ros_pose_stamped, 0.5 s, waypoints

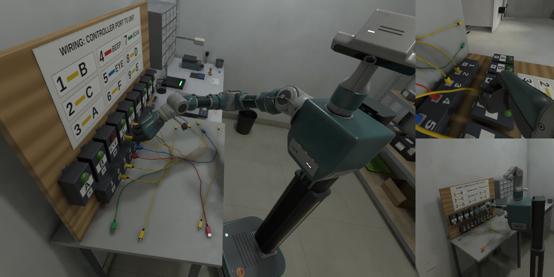R 631 -307 1002, 76 -30 -58, 37 93 0, 0, tips 16 39 124, 16 54 124, 7 45 65, -10 42 57, -22 41 53. Base. Camera 610 337 1562, -32 -69 -65, -94 30 15
pose: {position: {x: 0.6308, y: -0.3066, z: 1.0019}, orientation: {x: 0.168, y: 0.874, z: -0.084, w: 0.448}}
gripper: {position: 0.0000}
thumb: {thumb_x: 0.0163, thumb_y: 0.0394, thumb_z: 0.1236}
index: {index_x: 0.0164, index_y: 0.0544, index_z: 0.1245}
middle: {middle_x: 0.0068, middle_y: 0.0450, middle_z: 0.0645}
ring: {ring_x: -0.0097, ring_y: 0.0422, ring_z: 0.0572}
little: {little_x: -0.0220, little_y: 0.0412, little_z: 0.0526}
base: {forward: 0.0000, left: 0.0000, turn_left: 0.000}

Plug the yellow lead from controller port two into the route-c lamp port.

pose: {position: {x: 0.6300, y: -0.3048, z: 0.9980}, orientation: {x: 0.172, y: 0.870, z: -0.086, w: 0.454}}
gripper: {position: 0.0111}
thumb: {thumb_x: 0.0148, thumb_y: 0.0292, thumb_z: 0.1244}
index: {index_x: 0.0146, index_y: 0.0649, index_z: 0.1252}
middle: {middle_x: 0.0063, middle_y: 0.0432, middle_z: 0.0708}
ring: {ring_x: -0.0096, ring_y: 0.0407, ring_z: 0.0638}
little: {little_x: -0.0214, little_y: 0.0396, little_z: 0.0583}
base: {forward: 0.0002, left: -0.0001, turn_left: 0.000}
